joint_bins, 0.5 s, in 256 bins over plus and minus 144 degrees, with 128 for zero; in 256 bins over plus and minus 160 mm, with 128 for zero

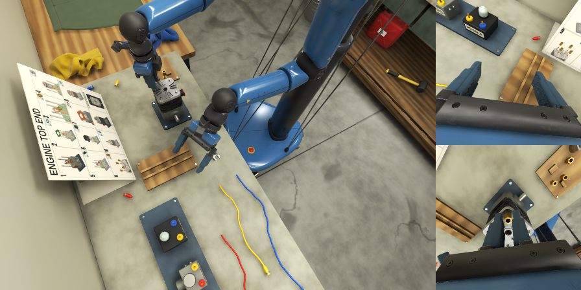R joints -38 49 45 0 -94 -131, 562 166 174, -1 0 -100, -19 -98 0, 19. L joints 23 -13 111 -22 -52 -152, 449 445 127, 54 55 -65, 71 -70 0, 94. Torso joints 824. Base. Camera 398 713 853, -6 -39 -92, -100 8 3

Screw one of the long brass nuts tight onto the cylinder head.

128 128 128 128 128 128 19 128 128 128 128 128 128 255 128 128 128 128
